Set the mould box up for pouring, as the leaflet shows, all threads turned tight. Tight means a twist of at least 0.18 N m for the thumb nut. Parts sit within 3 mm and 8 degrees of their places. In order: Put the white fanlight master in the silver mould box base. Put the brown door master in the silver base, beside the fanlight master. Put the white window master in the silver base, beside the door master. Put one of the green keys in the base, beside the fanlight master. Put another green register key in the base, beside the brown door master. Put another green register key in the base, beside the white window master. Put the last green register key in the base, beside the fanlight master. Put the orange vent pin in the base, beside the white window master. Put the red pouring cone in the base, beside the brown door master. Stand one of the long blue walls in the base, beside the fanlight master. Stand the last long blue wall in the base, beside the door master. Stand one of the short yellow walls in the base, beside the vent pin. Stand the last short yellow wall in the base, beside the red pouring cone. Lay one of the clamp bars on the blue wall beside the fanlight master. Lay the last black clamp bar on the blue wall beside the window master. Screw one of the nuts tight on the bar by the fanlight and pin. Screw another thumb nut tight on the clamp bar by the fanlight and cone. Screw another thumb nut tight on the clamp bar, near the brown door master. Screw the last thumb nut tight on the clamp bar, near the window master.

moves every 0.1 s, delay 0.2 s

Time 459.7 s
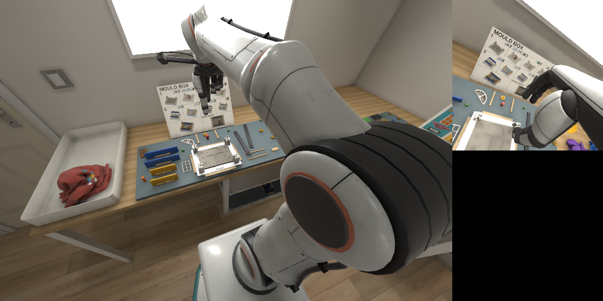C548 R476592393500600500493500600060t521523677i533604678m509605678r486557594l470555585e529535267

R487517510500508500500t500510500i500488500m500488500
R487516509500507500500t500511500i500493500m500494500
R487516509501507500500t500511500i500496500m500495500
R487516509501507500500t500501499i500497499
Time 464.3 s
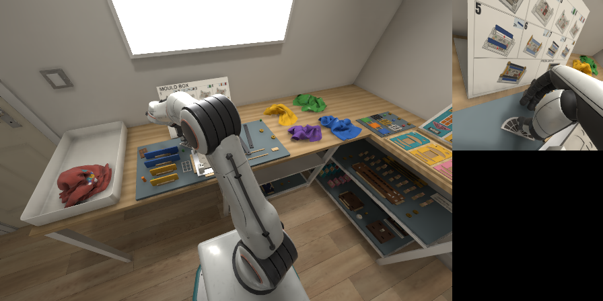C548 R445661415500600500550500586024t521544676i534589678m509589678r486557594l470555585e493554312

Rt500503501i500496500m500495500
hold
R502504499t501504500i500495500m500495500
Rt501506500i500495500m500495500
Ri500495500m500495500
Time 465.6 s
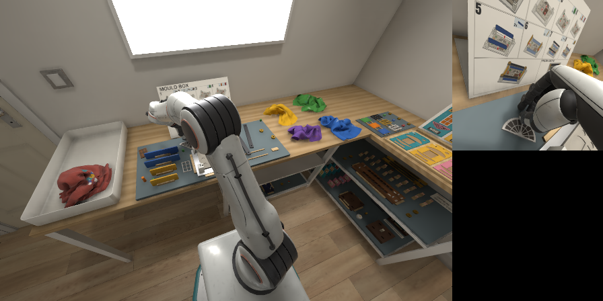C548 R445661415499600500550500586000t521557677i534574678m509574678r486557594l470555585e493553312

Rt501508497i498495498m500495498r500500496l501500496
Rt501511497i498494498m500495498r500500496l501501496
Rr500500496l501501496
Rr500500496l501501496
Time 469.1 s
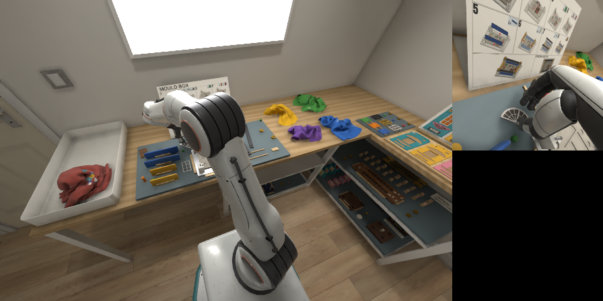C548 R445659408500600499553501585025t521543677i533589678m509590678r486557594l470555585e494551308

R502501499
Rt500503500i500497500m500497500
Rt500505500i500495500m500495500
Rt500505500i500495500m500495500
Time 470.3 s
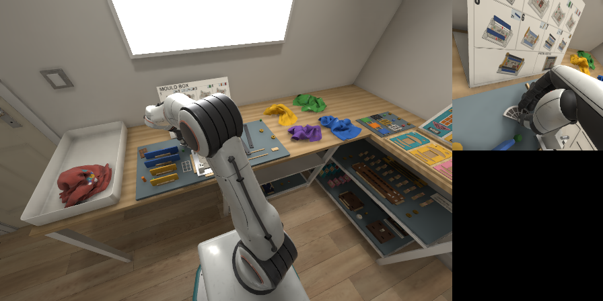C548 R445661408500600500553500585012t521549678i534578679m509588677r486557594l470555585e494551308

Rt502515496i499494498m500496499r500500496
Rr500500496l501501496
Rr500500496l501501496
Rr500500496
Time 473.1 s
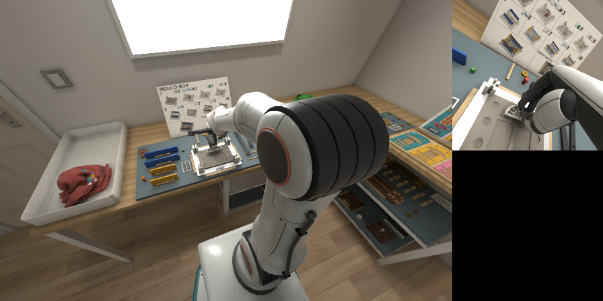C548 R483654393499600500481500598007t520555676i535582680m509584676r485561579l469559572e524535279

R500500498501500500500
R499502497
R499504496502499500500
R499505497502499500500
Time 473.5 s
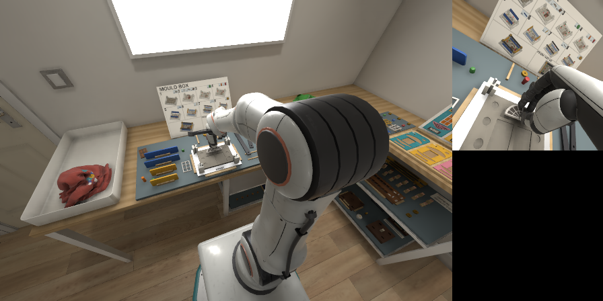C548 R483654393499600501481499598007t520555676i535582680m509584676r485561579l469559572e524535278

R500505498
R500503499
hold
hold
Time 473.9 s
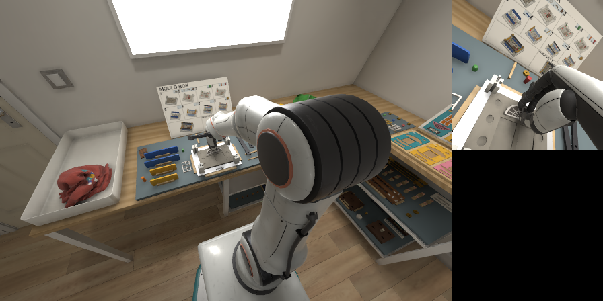C548 R483656392499600503480497598007t520554676i535582680m509584676r485561579l469559572e524535278

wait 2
Rt502508498i497492497r500500501l500500501
Rt502501499i498498498m500502501r500497504l501498505
Rt502493500i499504498m500504501r500499507l502497510
Rt502490500i500506499m500505501r500498508l501498506
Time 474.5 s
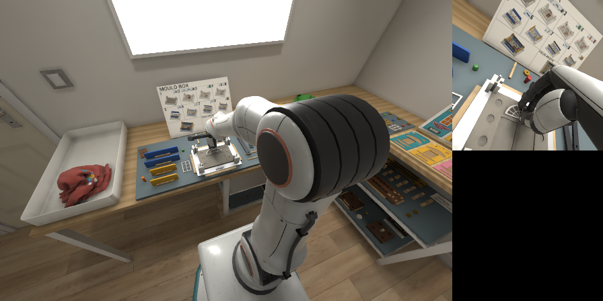C548 R483656392499600503480497598008t520554676i534583679m509584677r486560581l469559574e524535278

R500500500t501490501i500507500
Rt500495501i500504501m500502501r500500503l500500502
Ri499501500r500500503
Rm500502501r500500503l501500502
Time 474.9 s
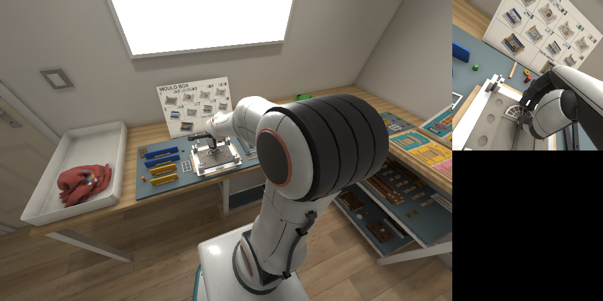C548 R482656392499600503480497598024t522544677i534589678m509588677r486558589l469556581e524535279

Rr500500503l501500502
Rr500499502
Rm500502501r500499502l500499502
Rm500502501
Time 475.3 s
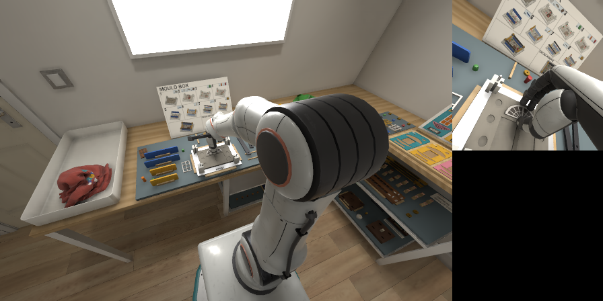C548 R482656392499600503480497598024t522544677i533589678m509588678r486558593l470556584e524535279

hold
R500493499m500502501l501500500
R498479499500499500500
R490470500500494500500t500498500i500502500m500503500
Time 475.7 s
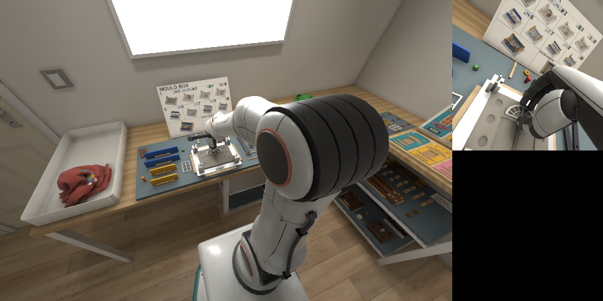C548 R482656391499600503480497598024t522544677i533589678m509590678r486557594l469555585e524535278

R478471500500488500500m500502500
R469474500499483500500
R463483499499479500500
R457493499499476501500
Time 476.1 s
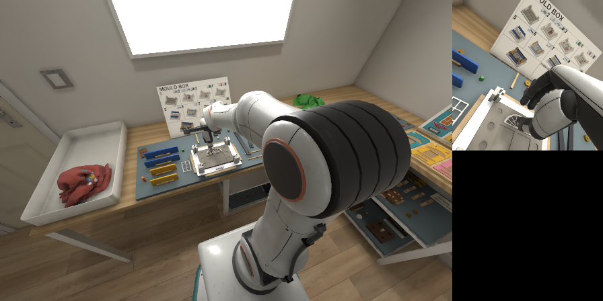C548 R472642392500600503461497592028t521542677i533591678m509592678r486557594l470555585e525535275

R454499500499475501500
R450500500499472501500
R447500500499471502500
R444500500499470502500
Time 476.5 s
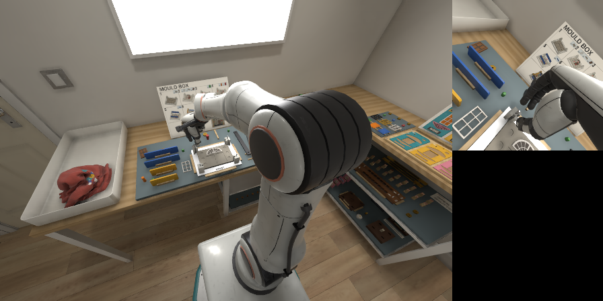C548 R452642392501600501429500570028t521542677i533591678m509592678r486557594l470555585e521536284

R442500500499468502500
R442500500499468502500
R443500500500468502500
R441500499500468502500
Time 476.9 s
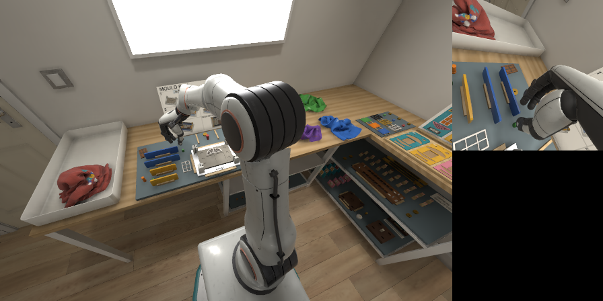C548 R431642392501600500407501536028t521542677i533591678m509592678r486557594l470555585e511542300

R444500499499469501500
R450500499499472501500
R458501499499477501500
R462501499499479501500
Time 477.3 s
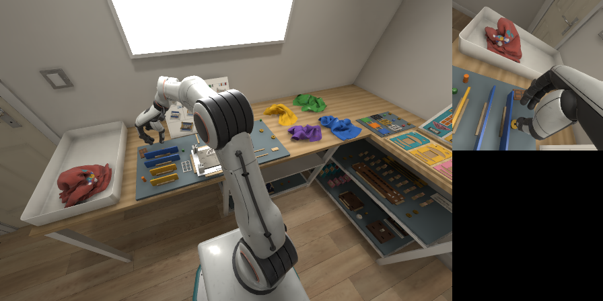C548 R407642391501600500400501491028t521542677i533591678m509592678r486557594l470555585e496555316

R469504500499483501500
R475507500500486501500
R478507500500487501500
R479508499500488501500
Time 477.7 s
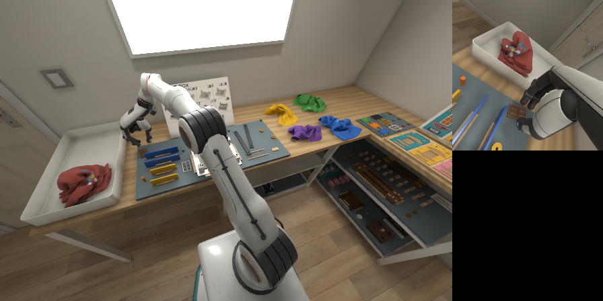C548 R392643391501600500407501464028t521542677i533591678m509592678r486557594l470555585e484572327

R487515499500493501500
R496521500500497500500
R501515500
hold
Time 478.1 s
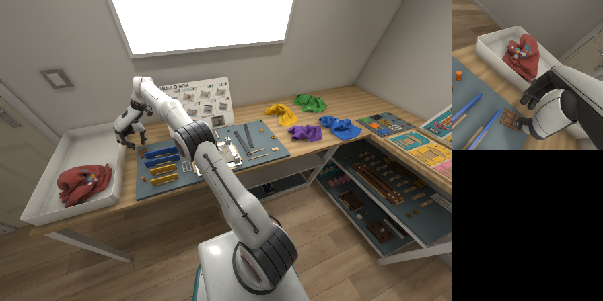C548 R386650391501600500412501453028t521542677i533591678m509592678r486557594l470555585e478585332

hold
hold
R500505501
R500512502500500501500
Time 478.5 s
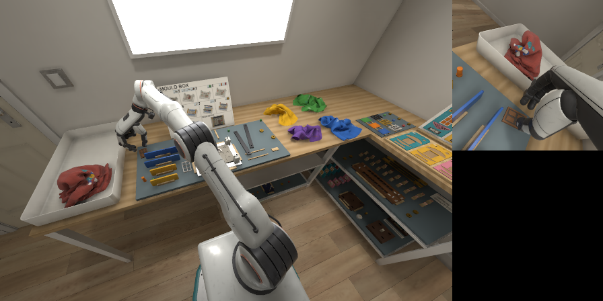C548 R386651391501600500412501453028t521542677i533591678m509592678r486557594l470555585e478585332

R500518502
R501519502
R501517501
R501512500
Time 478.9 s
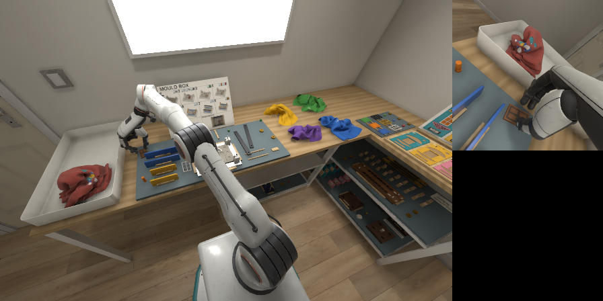C548 R385658392500600500412500453028t521542677i533591678m509592678r486557594l470555585e477587333

R501505499
hold
hold
hold
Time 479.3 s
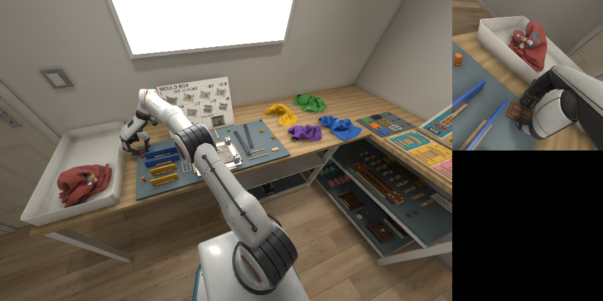C548 R385661392500600500412500453028t522542677i533591678m509592678r486557594l470555585e477588333

Rt500507500i500495500m500494500
hold
Ri500494500m500499499
Rt500507499i500494500
Rt500502499i500494500
Ri500494499
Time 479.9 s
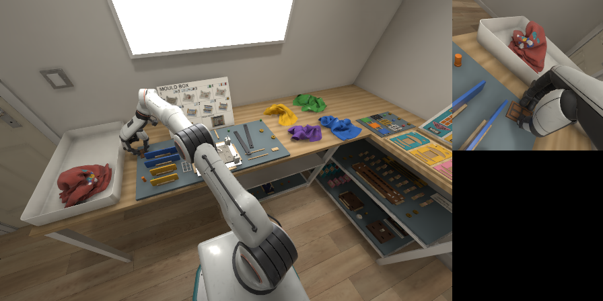C548 R385661392500600500412500453020t521546677i533585678m509589678r486557594l470555585e477588333

Rt500505499i500498499m500499500
Rt501510497i499497498m500497499r500500497l500500498
Rt501515496i499495498m500495498r500500496l501500496
Rr500500496
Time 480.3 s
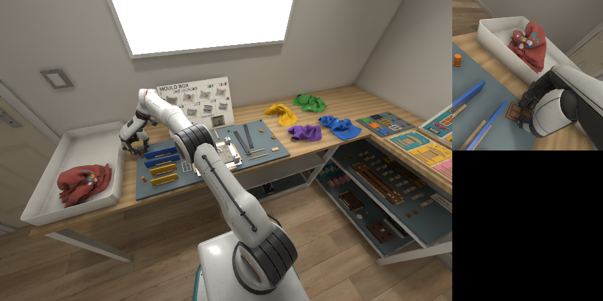C548 R385661392500600500412500453019t521547677i534583678m509590678r486557593l470555584e477588333

Rr500500496l501501496
Rr500500496l501501496
Rr500501496
Rr500501496l500501497
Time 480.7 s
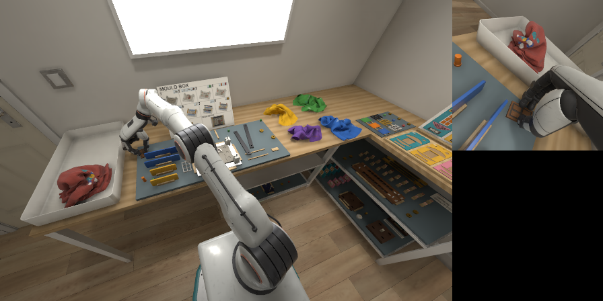C548 R385661392500600500412500453018t521547677i534583678m509590678r486557588l470556580e477588333

R502502499500499500500r500501496l500501497
hold
Rr499501497l500501497
R502495500
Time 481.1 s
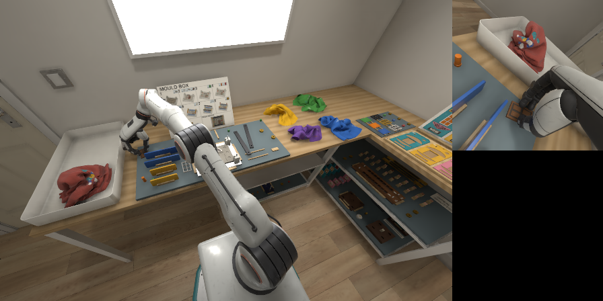C548 R385661392500600500412500453018t521547677i534584678m509590678r486558583l470558575e477588333

R502483499r499502498l500501498
R504471499
R508466498500501500500
R514468498i499494498m499494498r500502499l500501499
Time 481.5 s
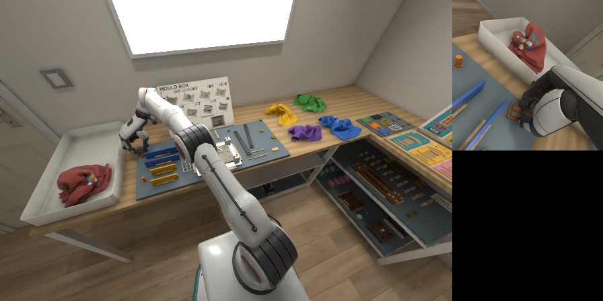C548 R386655392500600500412500452018t520547677i534583678m509591678r485560580l469559573e478587332

R519471498500501500500
R529475497500502500500
R543478494500503500500
R555484493499503500500
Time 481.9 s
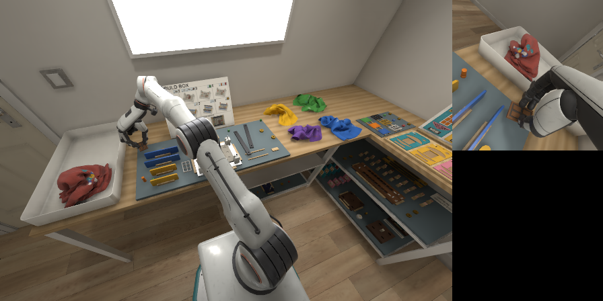C548 R394643391500600500411500454018t520547677i534583678m509591678r486561580l468560572e484575329

R560491493499503499500
R562498493499504499500
R563499493499504499500
R563499493499504499500
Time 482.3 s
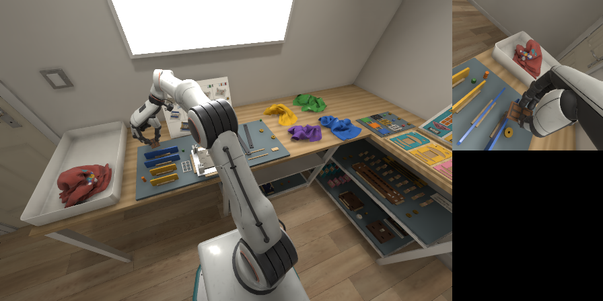C548 R415639389499600500409499459018t520547677i534583678m509591678r486561580l468560572e499556319

R563499493499504499500
R563499493499504498500
R564499493499503498500
R563499493499503499500
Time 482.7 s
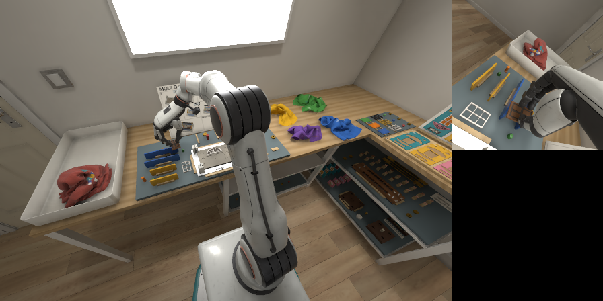C548 R442639386498600500406499465018t520548677i534583678m509591678r486561580l468560572e512546310

R564499493499504499500
R563500493499504498500
R562502493499504498500
R557511494499503498500
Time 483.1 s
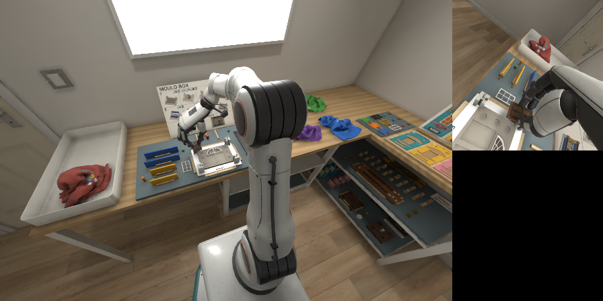C548 R469639383498600501405498470018t520548677i534583678m509591678r486561580l468560572e522541302

R548523495499503498500
R533531497
R515532499
R503524500
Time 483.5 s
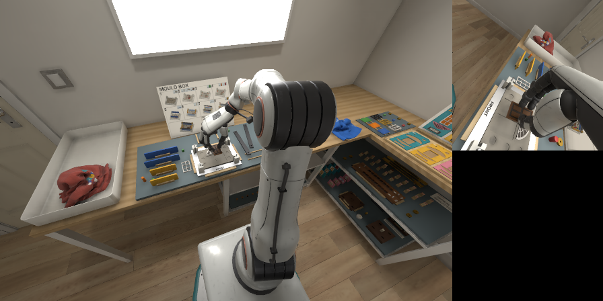C548 R492647381499600500403499475018t520548677i534583678m509591678r486561580l468560572e527540301

R500510500
R500501499
hold
hold
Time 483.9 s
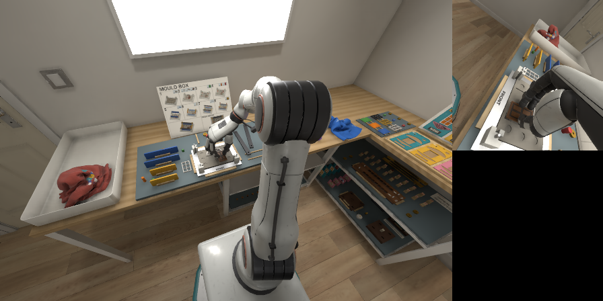C548 R493654381500600499403500475018t520548677i534583678m509591678r486561580l468560572e527542303

hold
hold
hold
R500500499
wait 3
R500502500500502501500
R500505500500503501500
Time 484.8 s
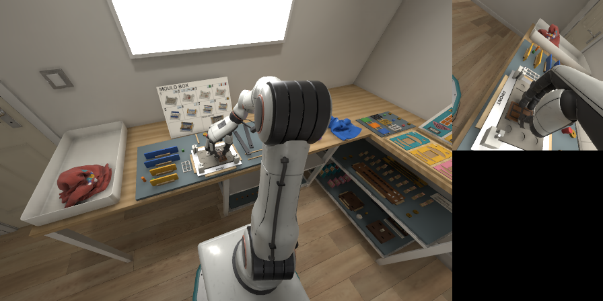C548 R493654381500600500403500475018t520548677i534583678m509591678r486561580l468560572e527542303

R501506499
R501505499501501500500
hold
hold
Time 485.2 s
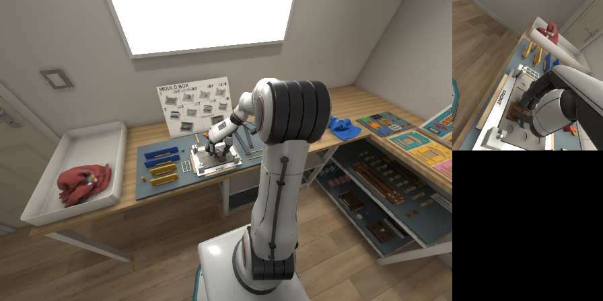C548 R493656381500600500402500478018t520548677i534583678m509591678r486561580l468560572e527542304

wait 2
Rt502509498i499497499m500495499r500499502l501498503
Rt502501499i500503499m500498499r501495505l501498504
Rt502495500i500507500m500500499r500497512l501497510
Rt501494500i500507500r500498510l501498506
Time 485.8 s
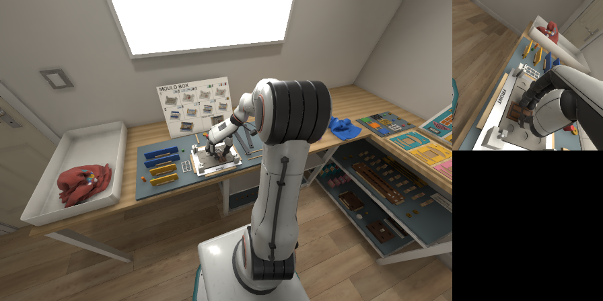C548 R493657381500600500402500478018t520548677i534584678m509591678r486559582l469558574e527542304

hold
Rt500498500m500500501r500500503l500500502
Rr500500502
Rl500500502
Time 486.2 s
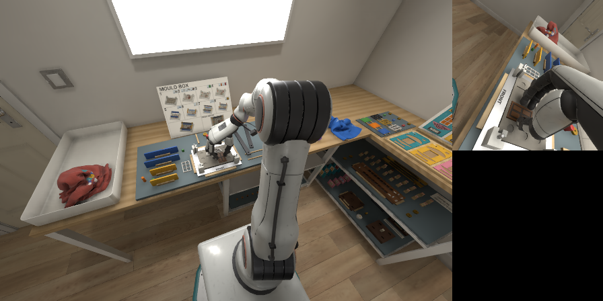C548 R493657381500600500402500478027t521542677i534591678m509591678r486557593l469556582e527542304

Rl501500502
hold
R500498500l501499502
R500491499
R501484499
R501481499
R501484499
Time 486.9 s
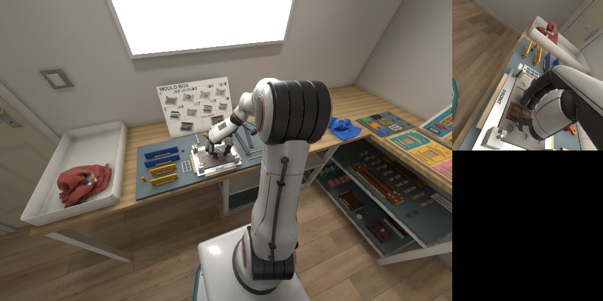C548 R493654381500600500402500478027t521542677i534591678m509591678r486557594l470555585e527541302

R501491500
R501497500
hold
hold
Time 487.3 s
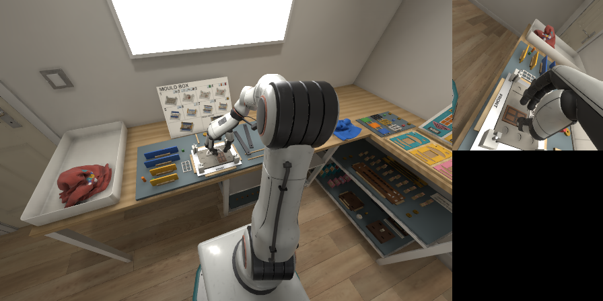C548 R493649381500600500402500478027t521542677i534591678m509591678r486557594l470555585e527540300

Rt506502500i501506501m500501500
Rt539518496i503531502m500517505r500499507l500500501
Rt565545479i505578487m500562505r497513549l499500521
Rt564568456i503587472m499601485r492573576l488531557
Rt528578440i501574460m497593470r489636543l476592551
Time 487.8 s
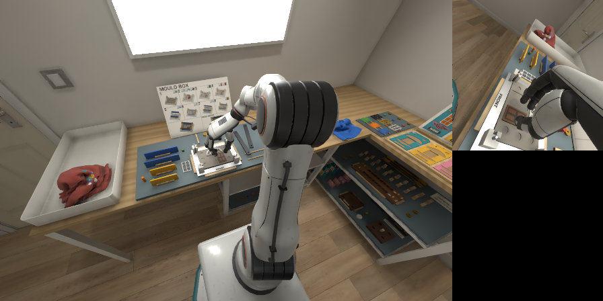C548 R493649381500600500402500478040t562560673i537628679m509615685r486555610l470554590e527540300

Rt493563449i499538471m497554471r492624499l471610515
Rt482536471m498519485r498567474l482578484
Rt489511492i498498502m499503497l496526484
Rt497491508i491467527m499469519r501490507l500503497
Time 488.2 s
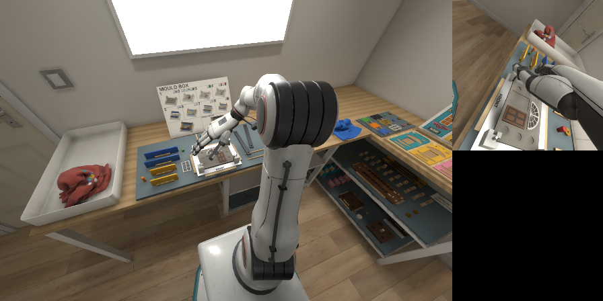C548 R493649381500600500402500478042t590640610i538701641m507707656r475689654l443654638e527540300

Rt493470517i487422542m499403520r503435524l503476513
Rt479451517i489387531m502365473r508377494l516418511
Rt461439503i497401508m503395433r509382441l525395470
R500499499t461449492i501444495m504455436r507434430l520424442
